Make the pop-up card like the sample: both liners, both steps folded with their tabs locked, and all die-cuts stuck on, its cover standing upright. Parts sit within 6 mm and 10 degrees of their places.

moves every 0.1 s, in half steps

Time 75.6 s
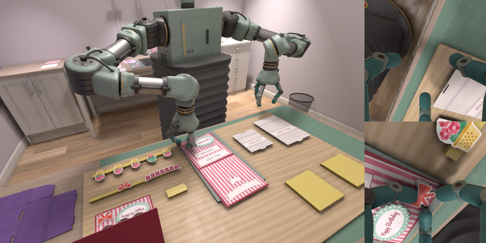C532 R502609384494599513458486589028t500480632i521512632m480511632e437533370 L596596442500600500597500476072t500544647i538478647m462478647e646547490

R502492498523500511500
Rt500498500i499500500
hold
R498496502
hold
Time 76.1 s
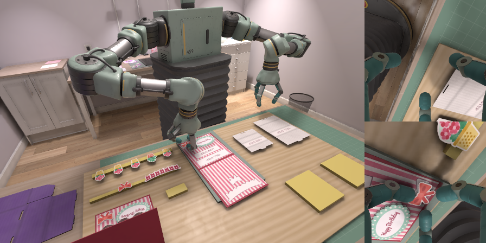C532 R502608384491598520458478588031t500477632i520512632m480512632e439533369 L596596442500600500597500476072t500544647i538478647m462478647e646547490

hold
hold
R504500491t500508500i493496500m507496500
R509502484500500502500t500512500i490494500m510494500
R509502484t500508500i493496500m507495500
Rt500500499i498499499m501499499
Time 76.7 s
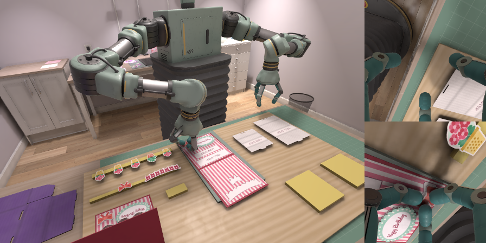C532 R503609381490597520458477588012t500487632i512507633m488507633e441533369 L596597442500600500597500476072t500544647i538478647m462478647e646547490

Rt500500501i497499500m502498500
Rt500499500i498499499m502499499
Rt500501500
Ri500499500m501500500
Rt500501500i499499500m501500500
Rt500503501i499499501m501499501
R498498502495500497500t500501499i499499499m501499499
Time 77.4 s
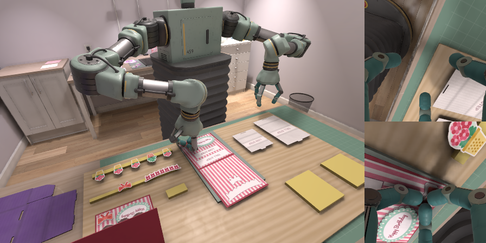C532 R503609381490597520458477588008t500488633i510506632m490506632e441533369 L596597442500600500597500476072t500544647i538478647m462478647e646547490

R497500503484500491500t500500499i499500500m500500501
R497500505475500487500t500501499i498499499m502499499
R497500507470500484500t500500501i499500500m501500500
R497498507468500485500t500501500
R497498505468500485500i499500500m501499500
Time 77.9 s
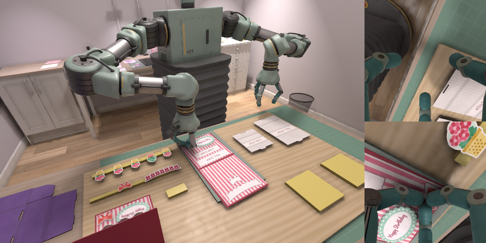C532 R503609381499600500457499590006t500488632i509505632m491506632e437533370 L596596442500600500597500476072t500544647i538478647m462478647e646547490

R499500504472500486500t500501501i501500501m500500501
R498502502
R498504502
Rm499501501
R500502502500500500500i501501501
Rm498501501
hold
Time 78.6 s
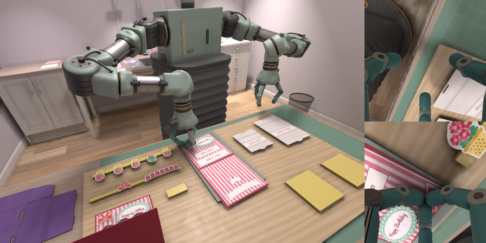C532 R503610381505599491458511590005t500489633i509505632m491505632e434534371 L596597442500600500597500476072t500544647i538478647m462478647e646547490

Rm498501502
R498502502i501501502m498501502
hold
Rt500493500i507505502m491505502
R498500502t500490500i512508502m486508502
R498496502i513509502m485508502
R498494502i512507502m488507502
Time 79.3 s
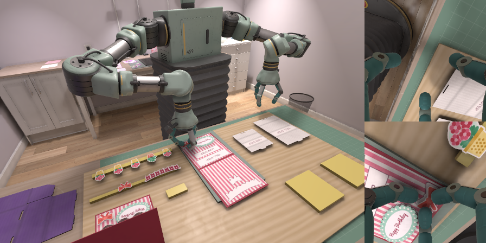C532 R504609381505599491457511590024t500480633i517510632m482510632e434534371 L596597442500600500597500476072t500544647i538478647m462478647e646547490

R498490500
R498478500504500501500
R500464500507500503500i501500500m503499500
R500456500507500505500i496497500m506497500
R500460502507500505500i495497499m506497499
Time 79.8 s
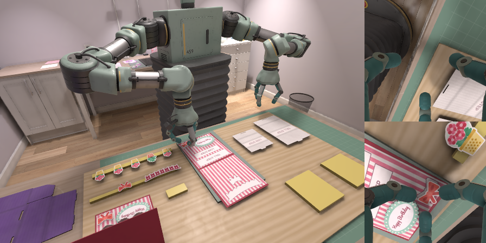C532 R503604381503600494457507590033t500479633i523513633m478513633e434531371 L596596442500600500597500476072t500544647i538478647m462478647e646547490

R500474502i495497499
hold
Rm501499500
hold
hold
R502496502500496500500t500493499i506504500m494503500 L493496477503512503500t500493500i494504500m506504500
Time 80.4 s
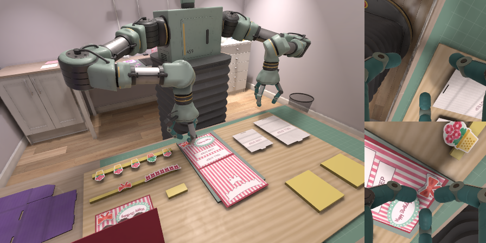C532 R503601381502600496457505590026t500479633i518511632m482511633e434530370 L596596442500600500597500476071t500543647i538478647m462478647e646547490

R506496501500492500500t500487502i513508505m487508505 L488496449504526507500t500488500i490506500m510506500
R510496498500486500500t500484510i517509513m483510513 L479494406507546513500t500488500i490506500m510506500
R514496497500482502500t500475514i522512513m478513513 L472494379510562518500t500496500i496502500m504502500
R518496496500478502500t500472510i524514508m476514508 L467492358513572520500t500498499i497502499m503502499
R519494496500476502500t500474503i524514502m476514502 L466492350513576522500t500497500i497502500m503502500
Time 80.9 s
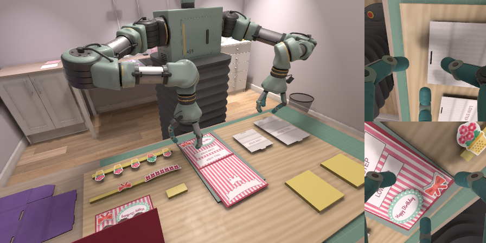C532 R506601380502600496447504584095t500444647i548528647m452528647e437529369 L590596419490599510579514441048t500532646i528484646m472484646e640545471

R522494497500474502500t500474500i524514500m477513500 L466492350513576522500t500496500i496502500m504502500
R524492499500472502500t500479499i518510499m482510499 L465492354511574522500t500499500i499500500m501500500
R524494499500472502500 L469492365508568519500t500498499i497502499m503502499
R524494497500472502500t500496500i504502500 L472494379508562517500t500499500i499501500m501501500
R522494497500474502500t500499500e527486492 L479498398507552515500t500498500i498501500m502502500
